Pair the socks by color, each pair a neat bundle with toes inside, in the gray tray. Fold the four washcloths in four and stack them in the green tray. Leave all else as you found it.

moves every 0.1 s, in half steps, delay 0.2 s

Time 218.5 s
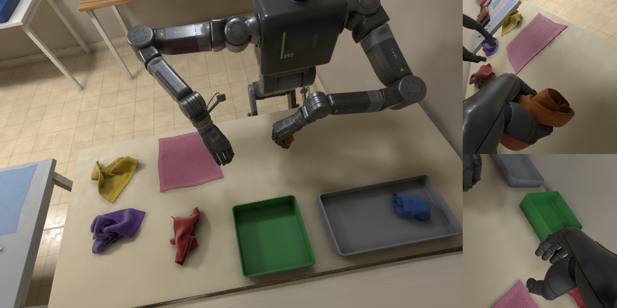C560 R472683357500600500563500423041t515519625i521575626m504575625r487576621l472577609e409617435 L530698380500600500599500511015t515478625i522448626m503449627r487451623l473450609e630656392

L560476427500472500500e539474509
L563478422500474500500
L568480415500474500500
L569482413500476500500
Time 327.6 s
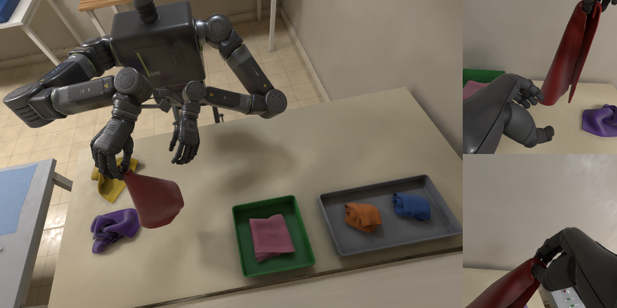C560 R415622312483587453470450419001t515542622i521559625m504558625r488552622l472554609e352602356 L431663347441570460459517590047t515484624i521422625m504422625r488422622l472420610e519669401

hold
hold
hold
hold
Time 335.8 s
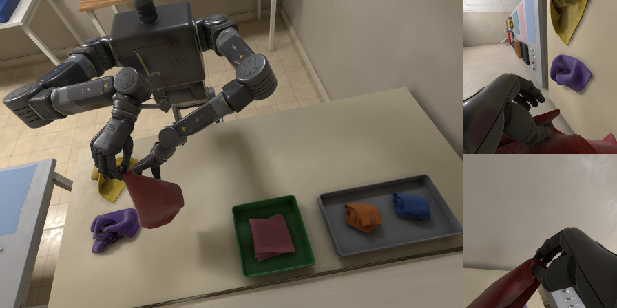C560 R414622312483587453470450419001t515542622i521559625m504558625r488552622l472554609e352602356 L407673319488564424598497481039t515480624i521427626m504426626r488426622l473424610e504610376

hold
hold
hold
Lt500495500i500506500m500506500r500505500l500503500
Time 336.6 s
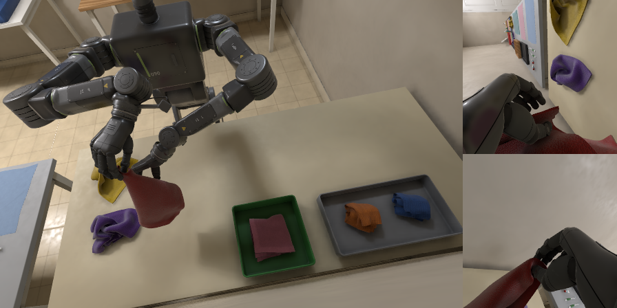C560 R414622312483587453470450419001t515542622i521559625m504558625r488552622l472554609e352602356 L407673319488564424598497481029t515476624i521432626m504432626r488431622l473427610e504610376

L500498502t500496500i500506500m500506500r500505500l500505500
Lt500496500i500506500m500506500r500505500l500505500
Lt500496500i500507500m500506500r500505500l500505500
Lt500495500i500507500m500506500r500505500l500506500
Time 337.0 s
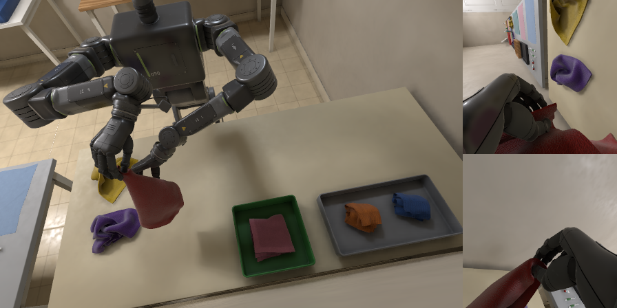C560 R414622312483587453470450419001t515542622i521559625m504558625r488552622l472554609e352602356 L407673319488564424598497481017t515471625i521439626m504439626r488437622l473433610e504610376

Lt500495500i500507499m500506499r500505500l500506500
Lt500495500i500507499m500506499r500505500l500506500
Lt500495500i500506499m500506500r500505500l500506500
Lt500494500m500505500r500505500l500506500
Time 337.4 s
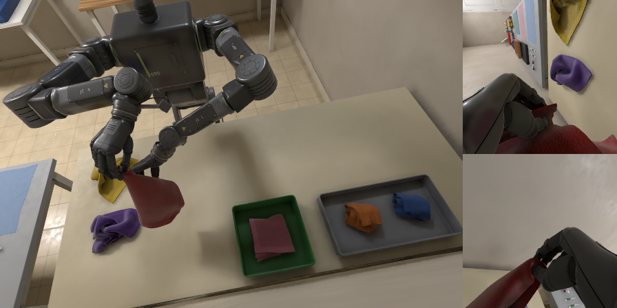C560 R414622312483587453470450419001t515542622i521559625m504558625r488552622l472554609e352602356 L407673319488564424598497481003t515465625i521448626m504447626r488443622l473440610e504610376

Lm500505499r500505500l500506499
Lt501484495i499510497m501506497r500506500l500506499
Lt502471488i498516493m501509495
Lt504463482i497521490m501512493
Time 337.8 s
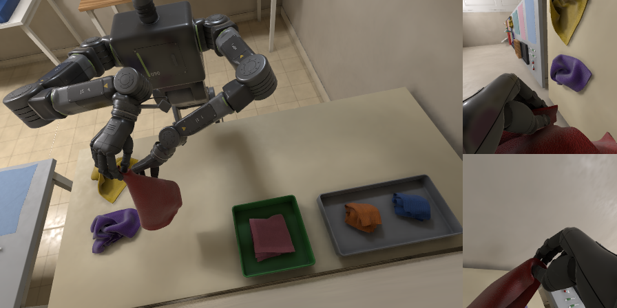C560 R414622312483587453470450419001t515542622i521559625m504558625r488552622l472554609e352602356 L407673319488564424598497481000t515465626i522449626m504449627r488450622l472448609e504610376

hold
hold
L500496502m503510495
L502496501
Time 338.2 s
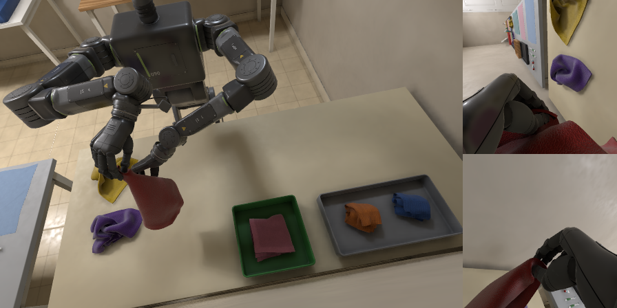C560 R414622312483587453470450419001t515542622i521559625m504558625r488552622l472554609e352602356 L407673319488564424598497481000t516462625i521450626m502451625r488453622l472451609e504610376

L502498501
hold
L502498501500500502500
hold
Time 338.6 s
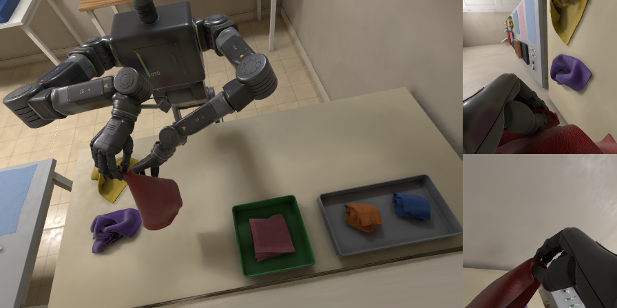C560 R414622312483587453470450419001t515542622i521559625m504558625r488552622l472554609e352602356 L408673319488564424598497481000t516462625i521450626m502452626r488453622l472451609e504610376

hold
L500498502
hold
hold
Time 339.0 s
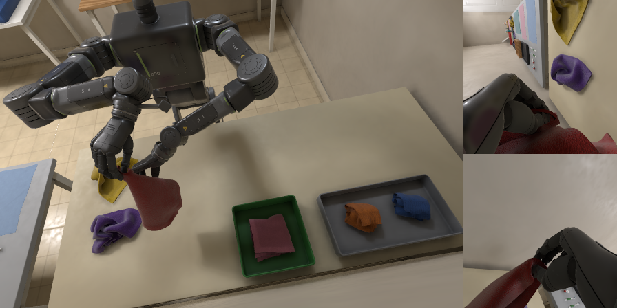C560 R414622312483587453470450419001t515542622i521559625m504558625r488552622l472554609e352602356 L408673319487564424598498481000t516462625i521450626m502452626r488453622l472451609e505610376

hold
L502498500
hold
hold
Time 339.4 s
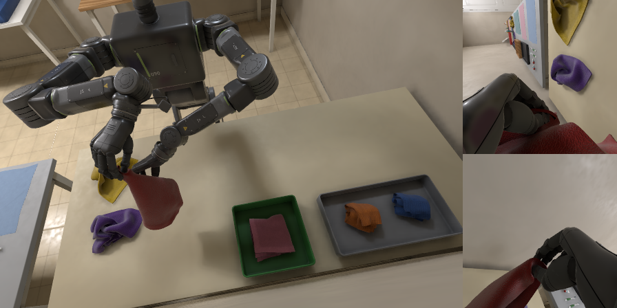C560 R414622312483587453470450419001t515542622i521559625m504558625r488552622l472554609e352602356 L408673319487564424598498481000t516462625i521450626m502452626r488453622l472451609e505610376

hold
hold
hold
hold
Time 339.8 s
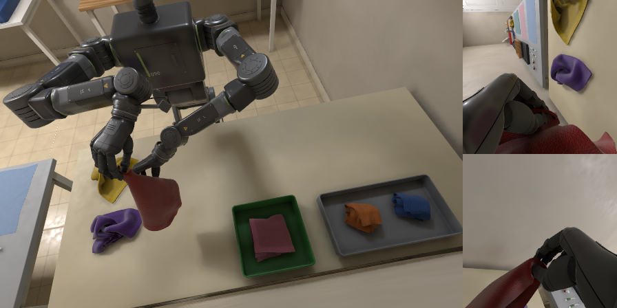C560 R414622312483587453470450419001t515542622i521559625m504558625r488552622l472554609e352602356 L408673319487564424598497481000t516462625i521450626m502452626r488453622l472451609e505610376

hold
hold
hold
hold
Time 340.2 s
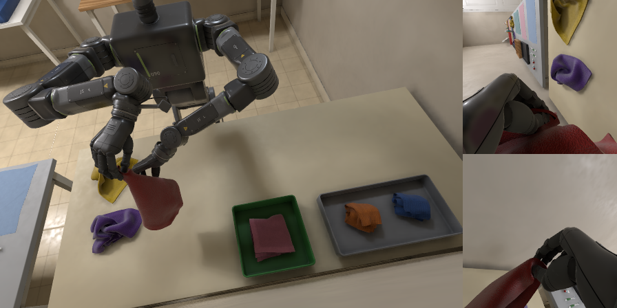C560 R414622312483587453470450419001t515542622i521559625m504558625r488552622l472554609e352602356 L408673319487564424598498481000t516462625i521450626m502452626r488453622l472451609e505610376

hold
hold
hold
hold
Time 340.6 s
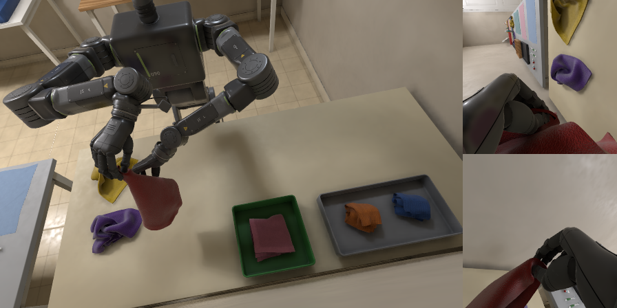C560 R414622312483587453470450419001t515542622i521559625m504558625r488552622l472554609e352602356 L408673319487564424598498481000t516462625i521450626m502452626r488453622l472451609e505610376

hold
hold
hold
hold
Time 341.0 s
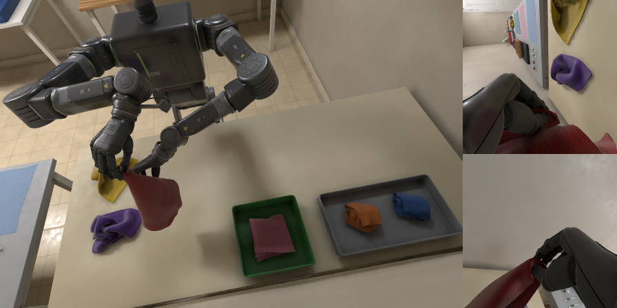C560 R414622312483587453470450419001t515542622i521559625m504558625r488552622l472554609e352602356 L408673319487564424598498481000t516462625i521450626m502452626r488453622l472451609e505610376

hold
hold
hold
hold
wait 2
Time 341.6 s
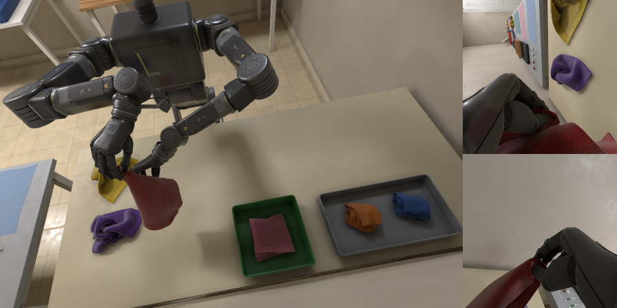C560 R414622312483587453470450419001t515542622i521559625m504558625r488552622l472554609e352602356 L408673319487564424598498481000t516462625i521450626m502452626r488453622l472451609e505610376

hold
R501502498502498500500 L500496506504496499500
R502506493506494499500e493490504 L499492513506494500500
R501508487508492498500 L499490519508494500500e497476503
R501508485510490498500e484492504 L499488521510494500500e493472504
R502514483514488497500e486502501 L498486523512492499500e490470502
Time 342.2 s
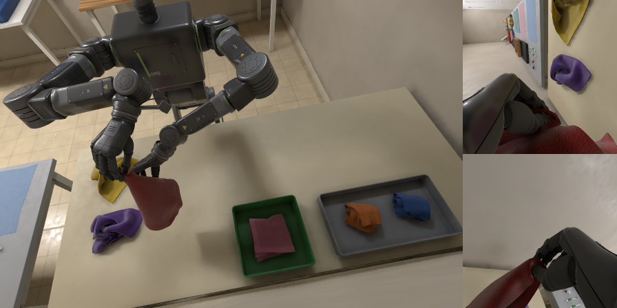C560 R415623311484587454471452417001t515542622i521559625m504558625r488552622l472554609e351602356 L408672320489565425599498483000t516462625i521450626m502452626r488453622l472451609e505609376

R503514479514488497500 L496484526513492501500
R504518476516486496500 L499484527515490501500
R505518478514486497500 L499484527515490501500
R505518478514486497500m500491496 L499482529515490501500
